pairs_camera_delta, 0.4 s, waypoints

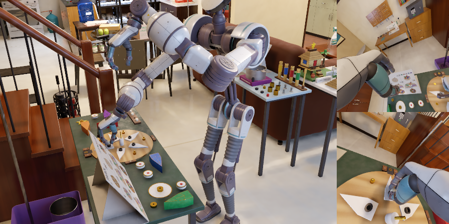R -340 167 1908, 4 91 41, -100 6 -3, 10, tips 22 43 153, 31 71 155, 6 74 154. L -211 -216 1495, 4 90 44, 77 -30 56, 50, tips 22 -23 153, 30 -93 155, 6 -93 154. Camera 1819, -3 -90 -43

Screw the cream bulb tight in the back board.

R: position x=-1 y=+0 z=-1 rotation rx=+2.0 ry=+22.3 rz=+11.4 grip=-10 thumb thumb_x=+1 thumb_y=+9 thumb_z=-3 index index_x=-1 index_y=-6 index_z=-3 middle middle_x=+0 middle_y=-3 middle_z=-1 | L: position x=+0 y=+1 z=+0 grip=+1 thumb thumb_x=+0 thumb_y=+1 thumb_z=+1 index index_x=+0 index_y=-1 index_z=+0 middle middle_x=+0 middle_y=+0 middle_z=+1
